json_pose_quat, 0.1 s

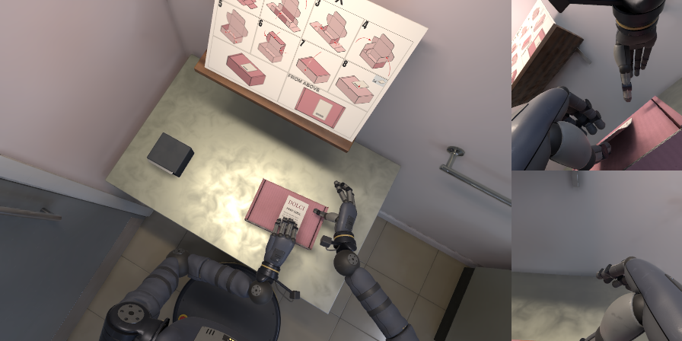R 612 -142 140, 39 61 -69, 92 -26 30, 96, tips 15 -10 123, 21 102 125, 4 104 125, -13 104 122, -27 102 104. L 479 -67 118, 76 7 -65, -65 10 -75, 18, tips 15 -29 125, 21 -62 125, 4 -62 126, -12 -63 121, -28 -65 109. Base. Camera 381 16 1231, 20 8 -98, 40 -92 0
{"right": {"position": [0.612, -0.142, 0.140], "rotation": [0.111, -0.697, -0.599, -0.379], "gripper": 0.096, "thumb": [0.015, -0.010, 0.123], "index": [0.021, 0.102, 0.125], "middle": [0.004, 0.104, 0.125], "ring": [-0.013, 0.104, 0.122], "little": [-0.027, 0.102, 0.104]}, "left": {"position": [0.479, -0.067, 0.118], "rotation": [0.331, -0.620, 0.663, -0.256], "gripper": 0.018, "thumb": [0.015, -0.029, 0.125], "index": [0.021, -0.062, 0.125], "middle": [0.004, -0.062, 0.126], "ring": [-0.012, -0.063, 0.121], "little": [-0.028, -0.065, 0.109]}, "base": [0.000, 0.000, 0.000]}

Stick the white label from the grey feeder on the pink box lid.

{"right": {"position": [0.611, -0.107, 0.131], "thumb": [0.014, -0.010, 0.123], "index": [0.021, 0.104, 0.126], "ring": [-0.013, 0.103, 0.122], "little": [-0.028, 0.103, 0.103]}, "left": {"position": [0.477, -0.067, 0.108], "rotation": [0.313, -0.627, 0.672, -0.240], "thumb": [0.014, -0.029, 0.125], "index": [0.021, -0.061, 0.125]}}
